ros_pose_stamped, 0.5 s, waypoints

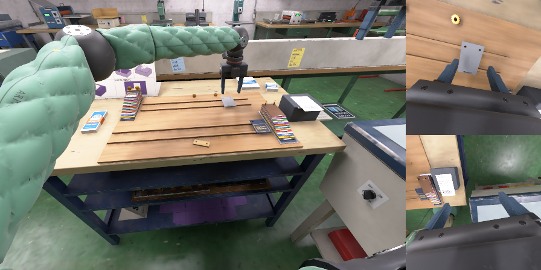R 599 -718 309, 0 0 -100, 0 -100 0, 110. L 794 -321 71, -1 0 -100, -14 -99 0, 66. Camera 143 -28 400, 74 -18 -65, -24 -97 0
right_pose: {position: {x: 0.5989, y: -0.7179, z: 0.3087}, orientation: {x: -1.000, y: 0.000, z: 0.001, w: 0.001}}
right_gripper: {position: 0.1100}
left_pose: {position: {x: 0.7937, y: -0.3206, z: 0.0714}, orientation: {x: 0.998, y: -0.068, z: -0.003, w: 0.000}}
left_gripper: {position: 0.0663}

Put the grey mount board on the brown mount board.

right_pose: {position: {x: 0.5992, y: -0.7180, z: 0.3084}, orientation: {x: -1.000, y: 0.000, z: 0.001, w: 0.001}}
left_pose: {position: {x: 0.8029, y: -0.3129, z: 0.0272}, orientation: {x: 0.998, y: -0.068, z: -0.001, w: 0.000}}
